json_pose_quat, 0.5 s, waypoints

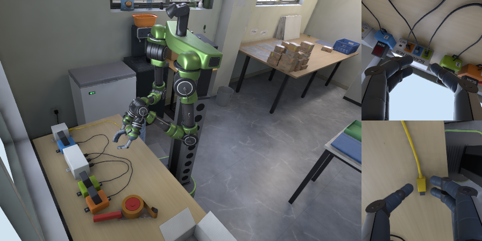R 319 -32 833, 0 0 -100, -99 -12 0, 30, tips 0 -24 146, 12 23 147, -12 23 147. L 437 180 951, 74 -8 -67, -20 92 -33, 30, tips 0 24 145, 12 -23 146, -12 -23 146. Base. Camera 600 1173 1906, -39 -70 -60, -91 40 13
{"right": {"position": [0.319, -0.032, 0.833], "rotation": [0.001, -0.747, 0.665, 0.000], "gripper": 0.030, "thumb": [0.000, -0.024, 0.146], "index": [0.012, 0.023, 0.147], "middle": [-0.012, 0.023, 0.147]}, "left": {"position": [0.437, 0.180, 0.951], "rotation": [0.390, -0.158, 0.900, -0.113], "gripper": 0.030, "thumb": [0.000, 0.024, 0.145], "index": [0.012, -0.023, 0.146], "middle": [-0.012, -0.023, 0.146]}, "base": [0.000, 0.000, 0.000]}

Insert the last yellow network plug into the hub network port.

{"right": {"position": [0.320, -0.032, 0.819], "middle": [-0.012, 0.023, 0.146]}, "left": {"position": [0.437, 0.180, 0.952], "rotation": [0.389, -0.158, 0.900, -0.114], "gripper": 0.031, "thumb": [0.000, 0.025, 0.145], "index": [0.012, -0.024, 0.146], "middle": [-0.012, -0.024, 0.146]}}
